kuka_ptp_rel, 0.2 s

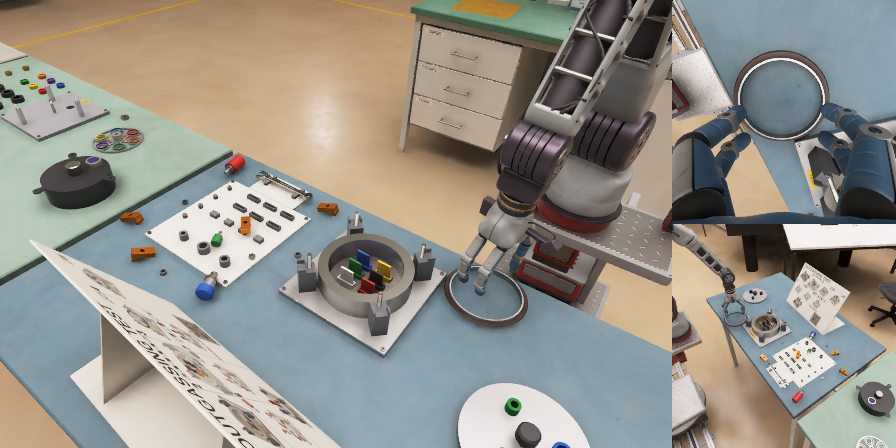R joints 10 13 136 -3 32 8, 634 -67 72, -1 -3 -100, 97 -25 0, 83, tips 18 -50 147, 18 50 147, -18 50 147, -18 -50 146. Torso joints 421. Base. Camera 1280 47 665, -62 -45 -64, -60 80 2

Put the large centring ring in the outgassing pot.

PTP_REL {A1 -0.07, A2 2.48, A3 1.18, A4 0.67, A5 -3.66, A6 -0.22}
